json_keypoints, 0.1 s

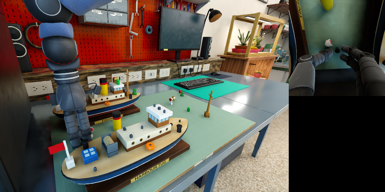R 707 77 889, -7 -4 -100, -100 -5 7, 22, tips 0 -23 176, 15 22 178, -15 21 178. Camera 300 76 1174, 82 -44 -36, -47 -88 3
{"arm": {"points": [715.0, 81.4, 1008.7, 727.7, 77.7, 887.6, 685.8, 75.5, 890.6], "thumb": [0.0, -23.1, 176.2], "index": [15.2, 21.8, 178.1], "middle": [-15.2, 21.1, 177.7]}}

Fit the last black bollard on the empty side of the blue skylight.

{"arm": {"points": [714.9, 81.4, 1009.0, 725.1, 77.6, 888.0, 688.3, 75.6, 890.7], "thumb": [0.0, -19.2, 176.2], "index": [15.2, 16.8, 178.1], "middle": [-15.2, 17.1, 177.7]}}
